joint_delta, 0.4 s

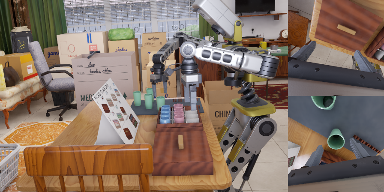R joints 115 54 -124 114 -82 72 -71, 402 -245 888, 0 -1 -100, -82 -57 0, 76. L joints 123 82 -107 97 -84 105 -166, 377 460 1012, 0 0 -100, -3 -100 0, 110. Torso joints 362. Base. Camera 642 1634 1354, -7 -97 -25, -99 9 -6

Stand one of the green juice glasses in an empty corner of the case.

R471494492495474474508500 B500500500
